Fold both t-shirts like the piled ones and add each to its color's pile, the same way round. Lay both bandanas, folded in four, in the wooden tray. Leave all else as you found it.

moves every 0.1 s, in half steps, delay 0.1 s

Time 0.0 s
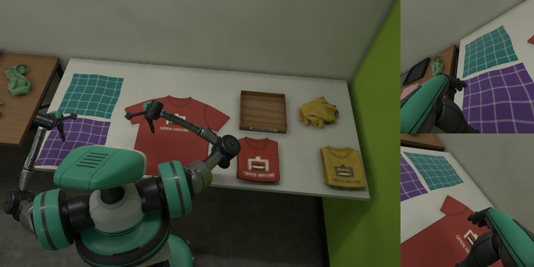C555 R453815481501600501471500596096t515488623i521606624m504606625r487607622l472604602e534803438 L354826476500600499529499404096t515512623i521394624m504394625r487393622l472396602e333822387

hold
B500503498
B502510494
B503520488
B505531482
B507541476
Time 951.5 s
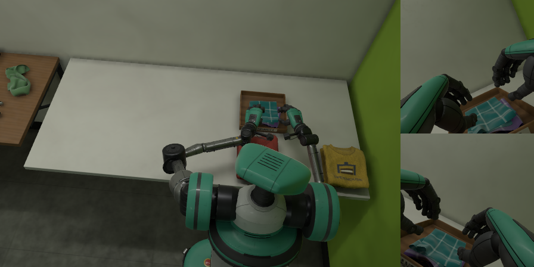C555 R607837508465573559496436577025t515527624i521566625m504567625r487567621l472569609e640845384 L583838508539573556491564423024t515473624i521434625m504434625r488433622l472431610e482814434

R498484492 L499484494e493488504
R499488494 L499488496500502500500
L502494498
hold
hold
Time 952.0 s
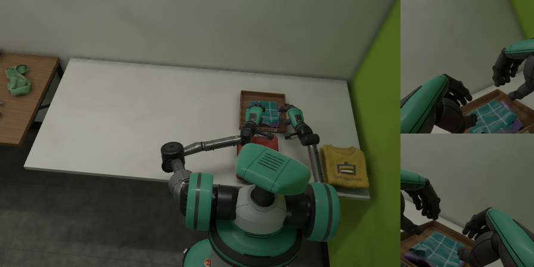C555 R607834507465573559497436577025t515527624i521566625m504567625r487567621l472569609e639845383 L583835507539573556490563423024t515473624i521434625m504434625r488433622l472431610e480812434

hold
R499490496500502498500t500493500i500507500m500507500r500507500l500507500 L495490497500500502500t500506500i500494500m500494500r500493500l500494500
R501480494499504496500t500488500i500513500m500512500r500512500l500513500 L489480494t500512500i500488500m500488500r500488500l500488500
R500468490499506496500t500483500i500517500m500516500r500516500l500515500 L480466494501498504500t500516500i500484500m500484500r500484500l501487500
R501460487501508494500t500482500i500517500m500517500r500518500l500515499 L474460491501498506500t500517500i500483500m500483500r500483500l500483499
R501456485501508494500t500482500i500517500m500517500r500518500l500514497 L470456492502498508500t500518500i500483500m500483500r500483500l500484497
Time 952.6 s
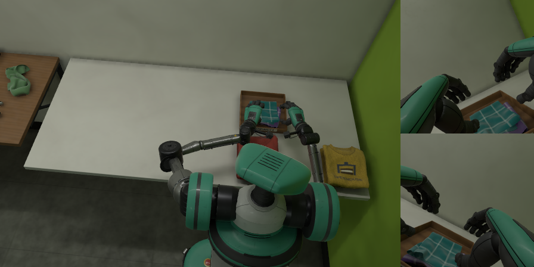C555 R607830505469574560498436577054t515513624i521582625m504581625r487581622l472584609e638846384 L580830506537574556489564424052t515486625i521419625m504420625r488419622l473418610e478810434

R501458485500508492500t500482500i500517500m500517500r500515500l500514495 L467456490502498508500t500518500i500483500m500483500r500485500l499485495e471470500
R501460485500508492500t500484499i500513500m500517501r500516500l500513494 L467456490502498508500t500517498i500484499m500483500r500486500l500488495e471468500
R501460485500508492500m500511500 L467460490502498508500t500511498m500488500l500492496e471472498
R501462485501508494500i500504499 L463462491502498508500i500495499r500492500l500494497e470476494
R501462485500506492500 L461462492504498507500e467476490
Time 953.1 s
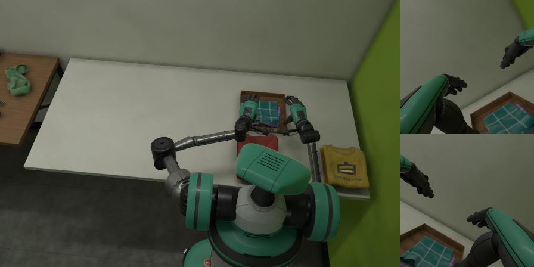C555 R608820502478575562499436577096t515489623i521603625m504606625r487606622l472603603e635846385 L572820504531575558486564424096t515511623i521395624m504395626r487397622l472397603e471803434

R501464484500506492500i500502499 L460464492504498507500
R501468484500506492500 L459468490502498508500
R499470486503506493500 L459468490502498508500
R499468486502504491500 L458468493503498505500
R499470486502504491500 L456470493503498505500
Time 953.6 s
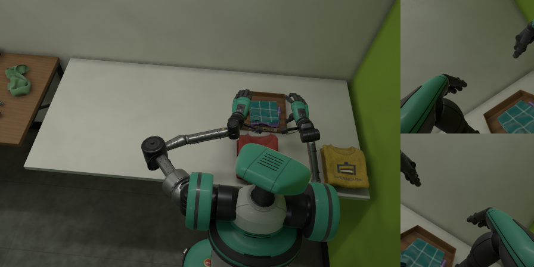C555 R608811498487575565499435576096t515488623i521602625m504606625r487606622l472604602e634845387 L561811502526575560483565426096t515512623i521394624m504394625r487393622l472396603e463798431

R501472485500504492500 L455472491504498507500
R501474485501504494500 L455474491504498507500e465476479
R501474485503504493500 L455476491504498507500
R499478486503504493500 L458478493503498505500
R500482488 L462482494503498505500
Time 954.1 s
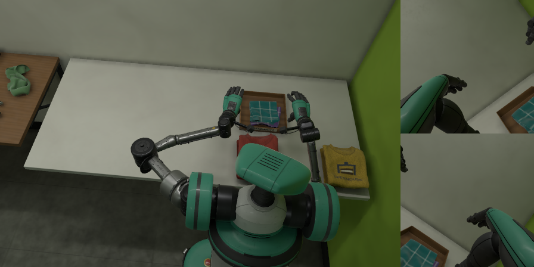C555 R608804495494575566497433575096t515488623i521602625m504606625r487606622l472604602e635845389 L549805500520575563481566428096t515512623i521394624m504394625r487393622l472396603e454793426

R500486492501502496500 L471486496
R501492494 L481492496500498502500
L489496498
hold
R500498500
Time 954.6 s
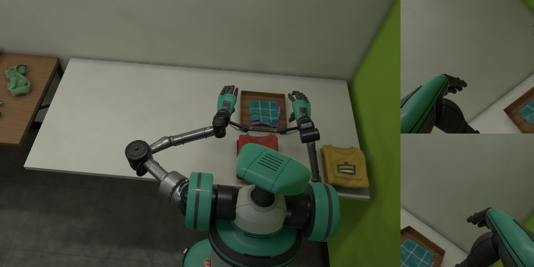C555 R609802493497574567497433574096t515488623i521602625m504606625r487606622l472604602e635844390 L544802499518574564481567428096t515512623i521394624m504394625r487393622l472396603e449791421

hold
hold
R500500500
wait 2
B497500500
B488500500
B477500500
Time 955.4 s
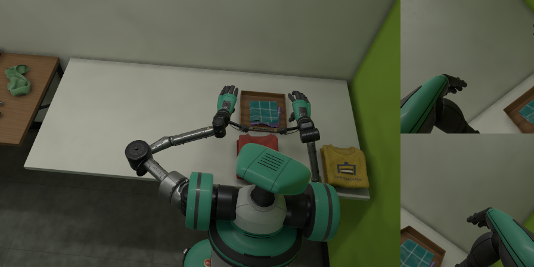C555 R609802493497574567497433574096t515488623i521602625m504606625r487606622l472604602e635844390 L544802499518575564481567428096t515512623i521394624m504394625r487393622l472396603e449791421

B466500500
B456500500
B446501499
B439501499
B434501499
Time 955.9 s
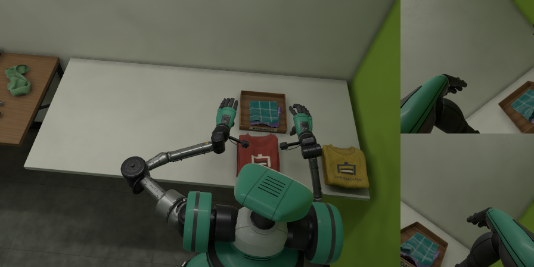C555 R607802472497574567497433574096t515488623i521602625m504606625r487606622l472604602e633844372 L542802478518575564480567428096t515512623i521394624m504394625r487393622l472396603e448791403

B431500500
B428501499
B428501499
B430501499
B434500500
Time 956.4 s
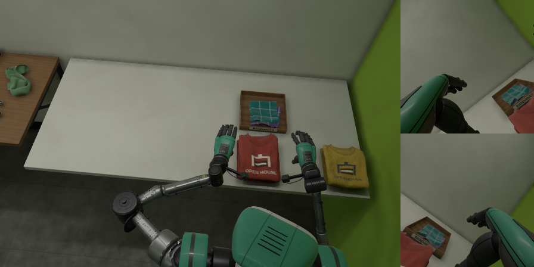C555 R604802436497574567497433574096t515488623i521602625m504606625r487606622l472604602e630844336 L539802442518574564480567428096t515512623i521394624m504394625r487393622l472396603e444791368

B440500500
B448500500
B457500500
B466501500
B477501500
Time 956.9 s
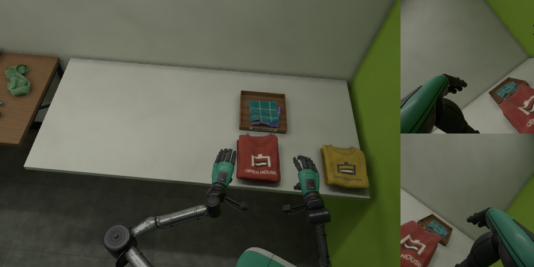C555 R601802408497574567497433574096t515488623i521602625m504606625r487606622l472604602e627844308 L536802414518574564480567428096t515512623i521394624m504394625r487393622l472396603e442791340

B489500499
hold
hold
hold
hold
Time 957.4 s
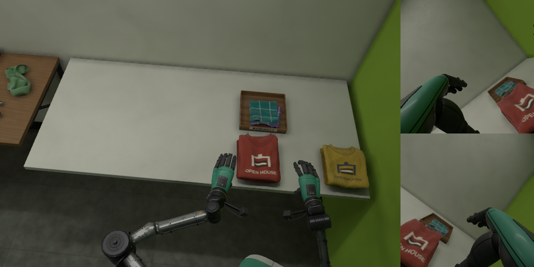C555 R601803405497574567497433574096t515488623i521602625m504606625r487606622l472604602e627844302 L536802411518575564480567428096t515512623i521394624m504394625r487393622l472396603e441791334

hold
hold
hold
hold
hold
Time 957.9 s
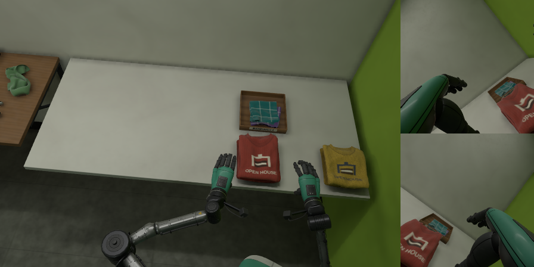C555 R601802405497574567497433574096t515488623i521602625m504606625r487606622l472604602e627844302 L536802411518574564480567428096t515512623i521394624m504394625r487393622l472396603e441791334

hold
hold
hold
hold
hold
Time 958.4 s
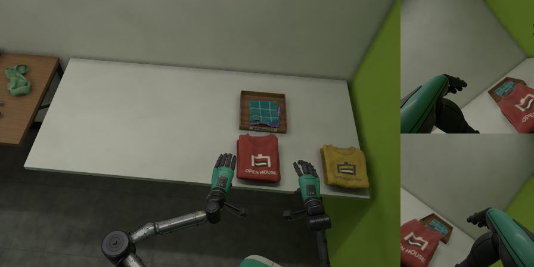C555 R601802405497574567497433574096t515488623i521602625m504606625r487606622l472604602e627844302 L536802411518574564480567428096t515512623i521394624m504394625r487393622l472396603e441791334

hold
hold
hold
hold
hold
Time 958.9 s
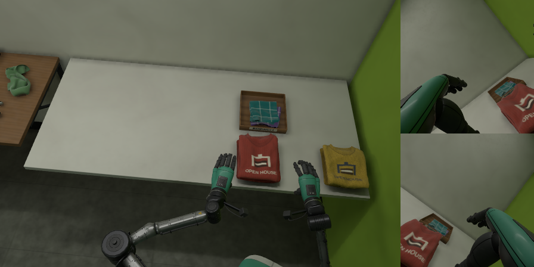C555 R601802405497574567497433574096t515488623i521602625m504606625r487606622l472604602e627844302 L536802411518574564480567428096t515512623i521394624m504394625r487393622l472396603e441791334

done
